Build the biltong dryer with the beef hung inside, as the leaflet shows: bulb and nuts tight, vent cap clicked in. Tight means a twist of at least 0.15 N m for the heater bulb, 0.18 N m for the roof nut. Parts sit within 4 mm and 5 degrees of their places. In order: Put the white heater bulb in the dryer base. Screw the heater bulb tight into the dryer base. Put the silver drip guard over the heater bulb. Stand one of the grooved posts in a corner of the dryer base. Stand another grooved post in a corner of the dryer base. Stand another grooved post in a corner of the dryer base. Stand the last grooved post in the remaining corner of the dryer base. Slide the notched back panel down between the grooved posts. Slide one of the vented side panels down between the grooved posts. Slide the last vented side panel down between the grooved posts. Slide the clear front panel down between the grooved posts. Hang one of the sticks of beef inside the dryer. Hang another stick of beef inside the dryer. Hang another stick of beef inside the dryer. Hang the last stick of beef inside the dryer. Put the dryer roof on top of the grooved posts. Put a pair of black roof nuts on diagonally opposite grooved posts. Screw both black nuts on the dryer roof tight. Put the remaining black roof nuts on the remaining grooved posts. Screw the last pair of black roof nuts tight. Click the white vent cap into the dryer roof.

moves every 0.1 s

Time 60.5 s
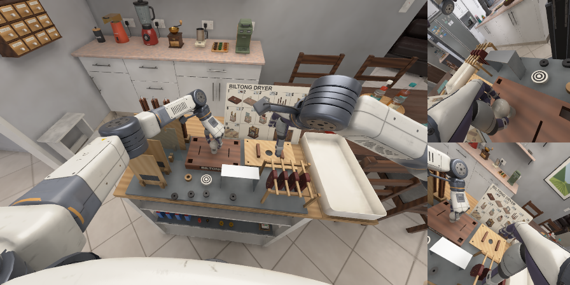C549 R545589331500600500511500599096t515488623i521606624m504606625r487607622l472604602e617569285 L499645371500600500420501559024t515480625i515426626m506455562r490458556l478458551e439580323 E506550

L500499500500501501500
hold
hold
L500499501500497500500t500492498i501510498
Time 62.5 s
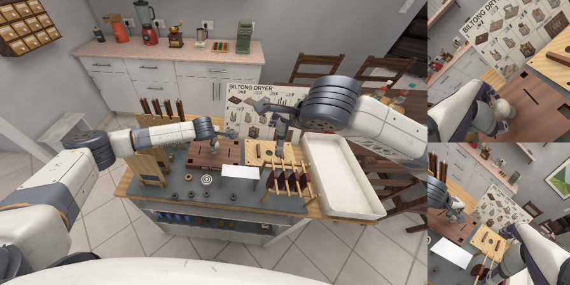C549 R545589331500600500511500599096t515488623i521606624m504606625r487607622l472604602e618569285 L499645372501600499487499401032t515485625i515421626m506457574r490460565l478461559e417586316 E506550

L501500501500443501500e547515506
L500501500500442501500
L500500500500443501500
L500501499499443502500e558508501
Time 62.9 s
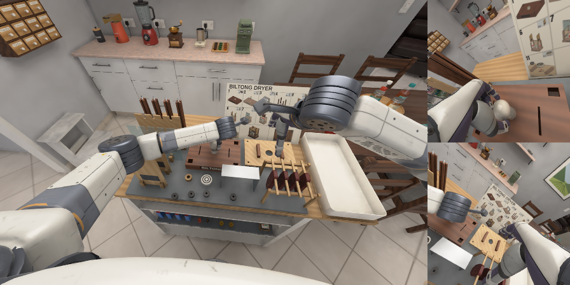C549 R545589331500600500511500599096t515488623i521606624m504606625r487607622l472604602e618569285 L499645372501600500558500419031t515485625i515421626m506457574r490460566l478461559e435592318 E506550

L500501499499443502500
L500500499499443501500
L501501498499443501500e556488499
L501501498499458501500
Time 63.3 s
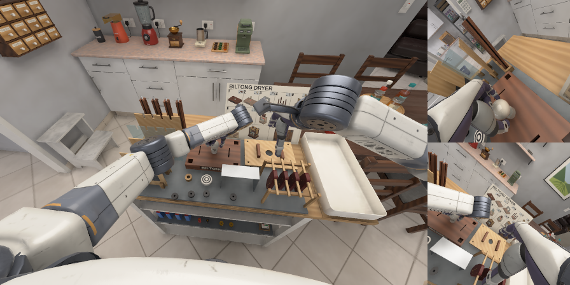C549 R545589331500600500511500599096t515488623i521606624m504606625r487607622l472604602e618569285 L499645372500600500598500480031t515485625i515421626m506457574r490460566l478461559e456592317 E506550

L500499499499479501500e521486503
hold
hold
L499501499500500500500
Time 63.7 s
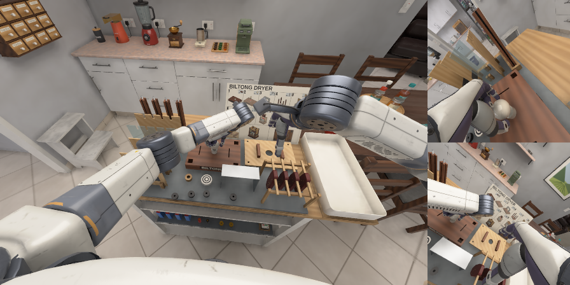C549 R545589331500600500511500599096t515488623i521606624m504606625r487607622l472604602e618569285 L499645372500600499600500490031t515485625i515421626m506457574r490460566l478461559e461588318 E506550

hold
L501500500
L501500501500501500500t500495500i500505500
L501500501500502500500
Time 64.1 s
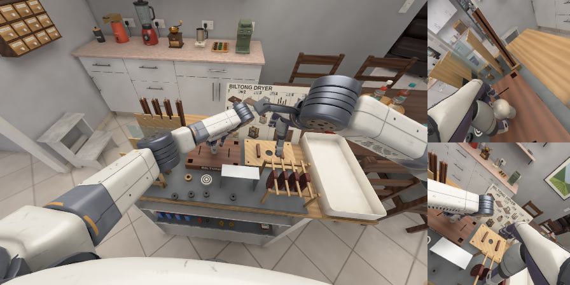C549 R545589331500600500511500599096t515488623i521606624m504606625r487607622l472604602e618569285 L499645372500600500599500490028t515483625i515423626m506457574r490460566l478461559e461588318 E506550

L500500500500504500500t500495500i500506500e496497503
L500499500500506500500t500499500i500503500e493495504
L500499500500511500500t500496499i501506499r500500499
L500500501500521500500t500490498i501511498m500500497r500500497l501500498
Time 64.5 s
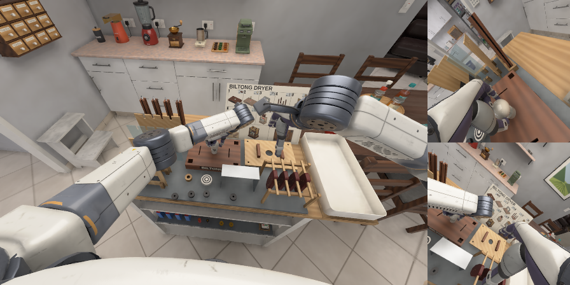C549 R545589331500600500511500599096t515488623i521606624m504606625r487607622l472604602e618569285 L500645372500600500598500479025t515482624i515426626m506457574r490460566l478461559e459587319 E506550

L500500500500533500500t501485497i502515497e467500505
L500500500500543499500m500500497r500500497l501499497
L500499500500547499500t500485498i502516497m500500497r500500497
L500499500500550499500m500500497r500500497l501500498e452491504
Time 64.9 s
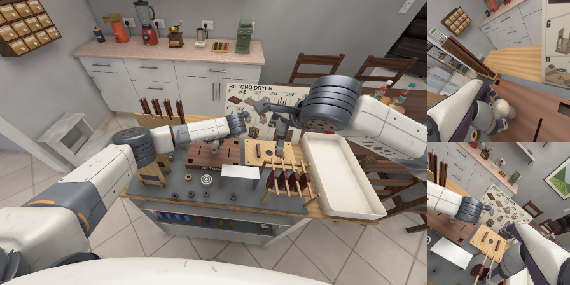C549 R545589331500600500511500599096t515488623i521606624m504606625r487607622l472604602e618569285 L500645372500600500571500430024t515480624i515427625m506457570r490460562l479460556e444587320 E506550

L500500500500549500500t500485497m500500497r500500497l500500498
L500500500500549500500
L500500500500550499500i502515497m500500497r500499497l500500498
L500499500500550499500
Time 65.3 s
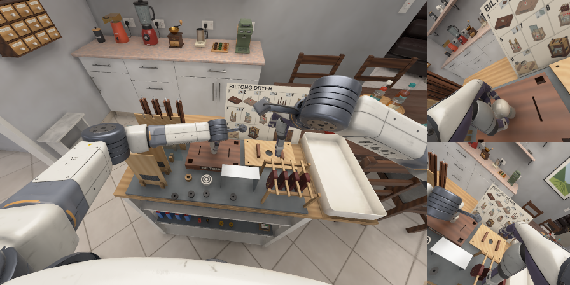C549 R545589331500600500511500599096t515488623i521606624m504606625r487607622l472604602e618569285 L500645372499600500513500401024t515480624i515427625m507457566r490459559l479460554e427583320 E506550

L499499500500544499500m500500497r500499498l500499498
L499499500500528499500
L500499501m500499498r499499498
hold
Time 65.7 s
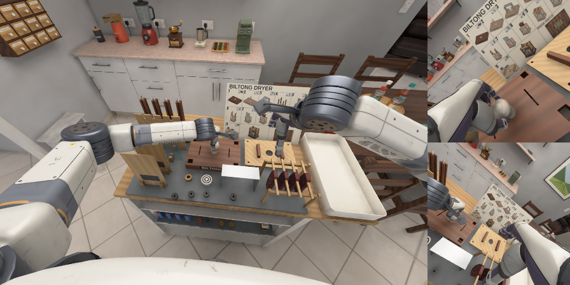C550 R545589331500600500511500599096t515488623i521606624m504606625r487607622l472604602e618569285 L500645371500600500480500402024t516480624i515427626m507456564r490458557l478459552e417581319 E506550

Lm500499499r500499499l500499499
hold
hold
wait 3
L500499501500504500500
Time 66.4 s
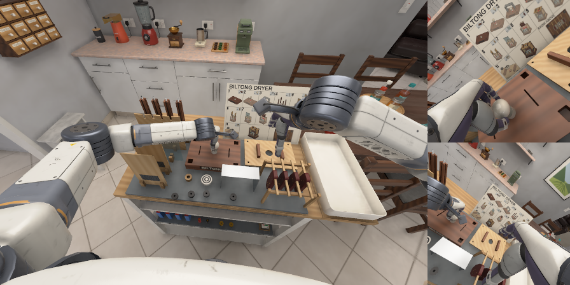C549 R545589331500600500511500599096t515488623i521606624m504606625r487607622l472604602e618569285 L500645372500600500480500402024t516481624i515427626m506455563r490458556l478458551e417581319 E506550

L500499501500517500500
L499499501500531500500
L499499500500538500500e484483500
L499499500500536500500
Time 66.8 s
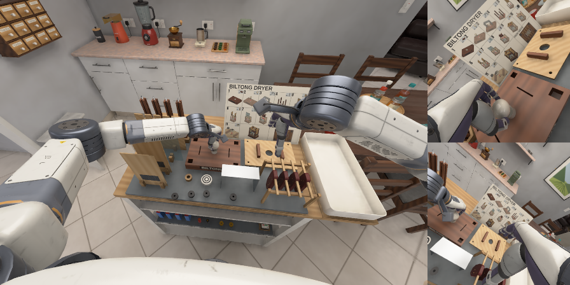C549 R545589331500600500511500599096t515488623i521606624m504606625r487607622l472604602e618569285 L500645372499600500444499417025t516481624i515427626m506455563r490458556l478458551e413578318 E506550

L499498501500522499500
L500498501500509499500
Lt496484497r499499500
hold
L500499500
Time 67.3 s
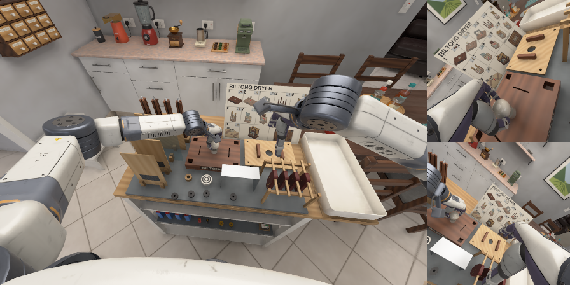C549 R545589331500600500511500599096t515488623i521606624m504606625r487607622l472604602e618569285 L500645372500600500434500425025t518481624i515427625m506455563r490457556l478458551e412575319 E506550

L500499500500507500500
L500499500500516500500
L500498500500517500500
hold
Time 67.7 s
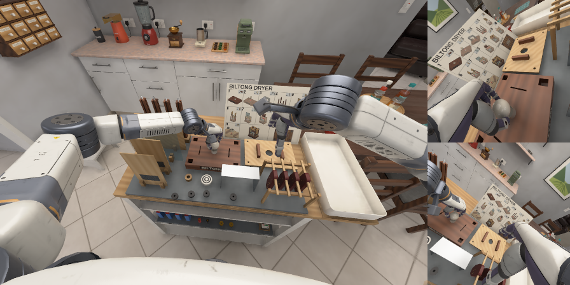C549 R545589331500600500511500599096t515488623i521606624m504606625r487607622l472604602e618569285 L500645372500600500424499435024t518481624i515427625m506455563r490457556l478458551e411573319 E506550

L500499500500504500500t495485497
hold
hold
hold
Lt493485497
